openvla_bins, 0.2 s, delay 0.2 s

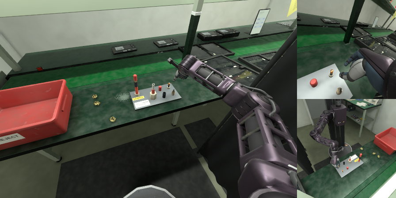R 160 -121 682, -30 47 83, 61 -57 55, 12, tips 12 22 105, 13 57 105, 5 37 62, -8 34 56, -18 33 51. Camera 1274, -1 -69 -72

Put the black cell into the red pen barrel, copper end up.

126 130 132 128 128 128 39 128 128 128 128 128 128 128 128 128 128 128 128 128 128 128
